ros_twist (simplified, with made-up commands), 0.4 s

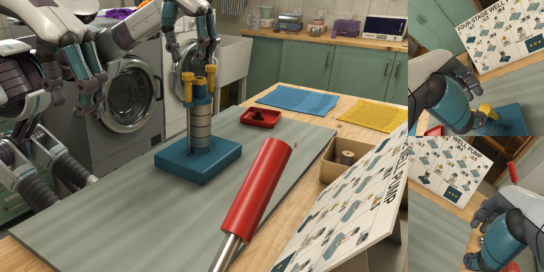R 627 -510 1199, 1 0 -100, 97 -25 1, 49, tips 21 23 153, 34 92 154, 9 93 155. L 687 -203 1211, 0 0 -100, -100 1 0, 30, tips 21 -33 153, 34 -83 154, 9 -84 155. Camera 988 -890 1374, -32 84 -44, 93 36 1

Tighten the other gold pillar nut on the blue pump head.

right_twist: {linear: {x: 0.000, y: 0.000, z: 0.000}, angular: {x: 0.00, y: 0.00, z: 0.00}}
right_gripper: {position: 0.050}
right_thumb: {thumb_x: 0.000, thumb_y: 0.000, thumb_z: 0.000}
right_index: {index_x: 0.000, index_y: 0.000, index_z: 0.000}
right_middle: {middle_x: 0.000, middle_y: 0.000, middle_z: 0.000}
left_twist: {linear: {x: -0.001, y: -0.004, z: -0.072}, angular: {x: -0.01, y: -0.02, z: 0.66}}
left_gripper: {position: 0.030}
left_thumb: {thumb_x: 0.000, thumb_y: 0.000, thumb_z: 0.000}
left_index: {index_x: 0.000, index_y: 0.000, index_z: 0.000}
left_middle: {middle_x: 0.000, middle_y: 0.000, middle_z: 0.000}
